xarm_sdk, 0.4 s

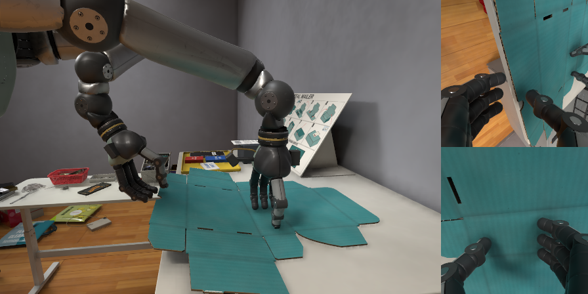R 700 -45 21, 0 1 -100, 1 100 1, 60, tips 0 -40 145, 23 38 147, 0 38 147, -23 38 147. L 446 35 58, 55 -20 -81, 77 -27 58, 29, tips 0 24 145, 23 -20 145, 0 -23 146, -23 -22 146. Base. Camera 538 -509 269, 12 97 -22, 99 -12 -1
right.set_servo_cartesian([700.2, -44.5, 21.1, 179.6, -0.1, 179.6])
right.set_gripper_position(404)
right.move_thumb(0.0, -39.8, 145.3)
right.move_index(23.0, 37.8, 147.1)
right.move_middle(0.0, 37.9, 147.1)
right.move_ring(-23.0, 38.2, 146.8)
left.set_servo_cartesian([446.5, 34.7, 57.7, 144.4, 0.2, 70.6])
left.set_gripper_position(196)
left.move_thumb(0.0, 24.2, 145.0)
left.move_index(23.0, -20.1, 145.5)
left.move_middle(0.0, -22.5, 146.4)
left.move_ring(-23.0, -22.5, 146.4)
base.move(0.0, 0.0, 0.0)

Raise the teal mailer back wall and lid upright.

right.set_servo_cartesian([708.8, -74.5, 46.3, 174.3, 0.6, 178.6])
right.set_gripper_position(506)
right.move_thumb(0.0, -48.3, 145.2)
right.move_index(23.0, 47.0, 146.7)
right.move_middle(0.0, 47.0, 147.1)
right.move_ring(-23.0, 47.2, 146.8)
left.set_servo_cartesian([465.1, 25.8, 99.1, 137.0, -0.2, 73.0])
left.set_gripper_position(96)
left.move_thumb(0.0, 16.2, 145.0)
left.move_index(23.0, -14.3, 146.5)
left.move_middle(0.0, -14.3, 146.5)
left.move_ring(-23.0, -14.3, 146.4)
